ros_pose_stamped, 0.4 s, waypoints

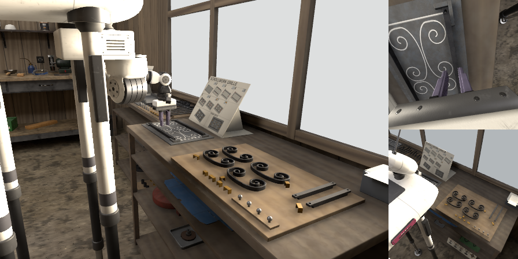R 517 337 64, 0 0 -100, -100 -6 0, 24. Base. Camera -26 -930 434, 47 84 -28, 87 -49 1
pose: {position: {x: 0.5170, y: 0.3368, z: 0.0641}, orientation: {x: -0.729, y: 0.685, z: 0.001, w: 0.002}}
gripper: {position: 0.0238}
base: {forward: 0.0000, left: 0.0000, turn_left: 0.000}

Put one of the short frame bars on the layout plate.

pose: {position: {x: 0.5485, y: 0.1929, z: 0.0662}, orientation: {x: -0.812, y: 0.583, z: -0.001, w: -0.002}}
